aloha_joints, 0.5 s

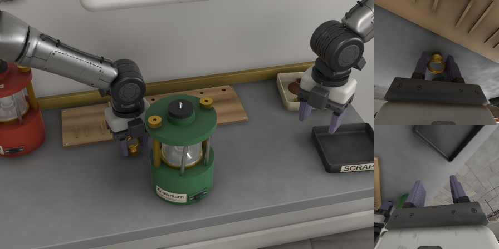R joints 43 57 -124 119 16 -54 -32, 150 -289 130, 0 1 -100, -76 -65 0, 55. L joints 35 22 -105 81 34 -56 -80, 277 91 18, 0 0 -100, 25 -97 0, 37. Torso joints 644. Base. Camera -558 140 786, 74 -16 -65, -21 -98 0
[0.606, 0.379, -1.837, 1.413, 0.598, -0.975, -1.397, 0.39, 0.750, 0.996, -2.168, 2.079, 0.275, -0.940, -0.554, 0.59, 0.644, 0.000, 0.000, 0.000]

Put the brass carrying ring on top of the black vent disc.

[0.654, 0.421, -1.833, 1.562, 0.608, -1.069, -1.380, 0.31, 0.751, 0.996, -2.168, 2.079, 0.275, -0.940, -0.555, 0.59, 0.645, 0.000, 0.000, 0.000]
